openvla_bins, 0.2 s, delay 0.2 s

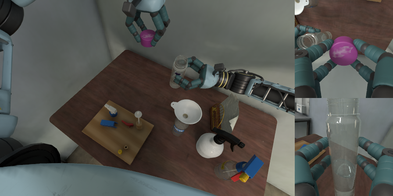R 119 -97 524, -97 -20 12, 22 -95 23, 41, tips 19 -29 130, 19 28 131, -19 29 130, -19 -28 131. L 3 -180 404, 6 49 87, -91 -33 26, 29, tips 19 22 130, 19 -23 130, -19 -17 130, -19 17 130. Base. Head 14 58. Camera 625, 0 -53 -85

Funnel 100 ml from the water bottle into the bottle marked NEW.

134 134 126 150 123 117 60 128 128 128 128 128 128 128 128 128 128 128 128 89 136 129 137 145 151 32 128 128 128 128 128 128 128 128 128 128 128 128 128 128 128 128 128
